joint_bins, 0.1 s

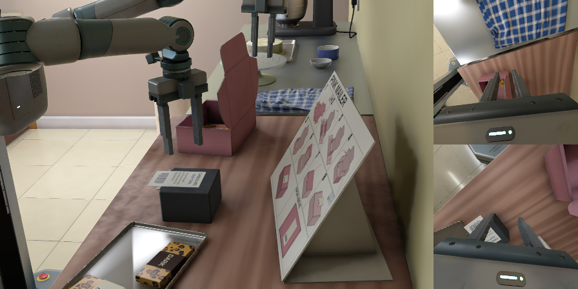R joints 114 37 -112 90 -71 83 -90, 657 -242 115, 0 0 -100, 67 74 0, 70. L joints 109 23 -101 41 -67 101 -77, 772 267 205, -6 -13 -99, 99 -12 -4, 36. Torso joints 651. Base. Camera 1027 -1434 619, -22 90 -38, 98 21 -6

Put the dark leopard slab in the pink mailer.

129 134 125 121 128 129 137 140 128 128 128 128 128 128 128 71 128 128 128 128
